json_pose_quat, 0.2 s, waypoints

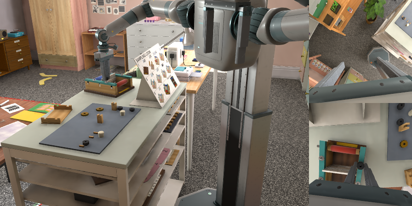R 376 -700 116, -1 1 -100, 84 55 0, 26. L 384 418 496, 0 0 -100, 0 -100 0, 128. Base. Camera 923 1087 698, -41 -83 -38, -89 45 -2
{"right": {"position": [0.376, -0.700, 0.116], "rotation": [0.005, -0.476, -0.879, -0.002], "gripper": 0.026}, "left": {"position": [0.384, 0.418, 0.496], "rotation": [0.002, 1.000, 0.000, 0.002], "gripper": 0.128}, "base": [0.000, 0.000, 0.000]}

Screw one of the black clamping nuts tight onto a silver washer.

{"right": {"position": [0.376, -0.701, 0.105], "gripper": 0.001}, "left": {"rotation": [-0.001, 1.000, 0.000, -0.001]}}
